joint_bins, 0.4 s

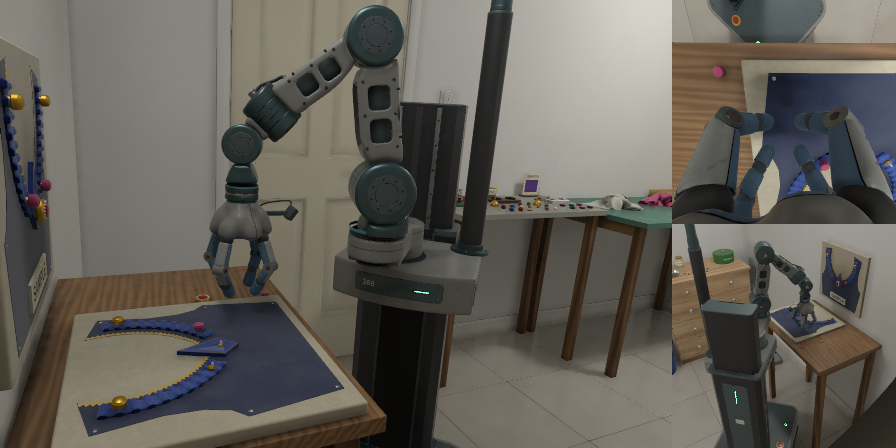R joints -2 67 0 138 0 41 -64, 337 -224 75, 1 0 -100, 100 -2 1, 45, tips 0 -32 157, 33 0 157, 0 33 157, -32 0 157. Torso joints 555. Base. Camera 1093 221 400, -92 -32 -22, -34 94 6

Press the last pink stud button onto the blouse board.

94 240 142 116 128 126 50 72 128 128 128 128 128 128 128 128 128 128 128 128 128 128 128 128
